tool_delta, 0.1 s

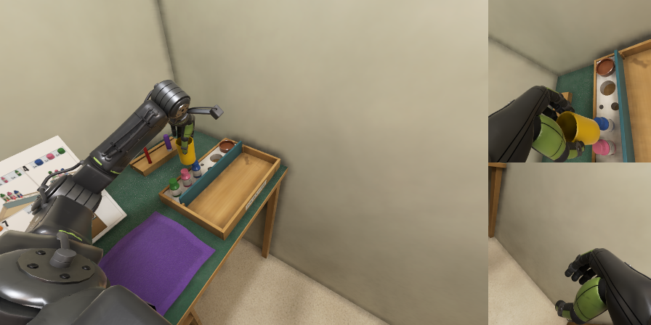R 512 414 41, 2 100 -2, 28 1 96, 42, tips 15 18 124, 21 75 125, 4 75 125, -12 76 122, -28 78 109. L -180 415 550, -16 99 -2, 3 -1 -100, 47, tips 15 -14 125, 21 -74 126, 4 -76 125, -13 -70 121, -28 -71 109. Base. Head 30 42. Camera 610, 0 67 74, 100 0 0

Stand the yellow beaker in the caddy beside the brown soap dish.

R500500500500500500501t500499500i500500500m500501500r500500500l500501500 L530460495501501501485t501482497i499509498m500507499r500502499l500500500 B500500500 E500500
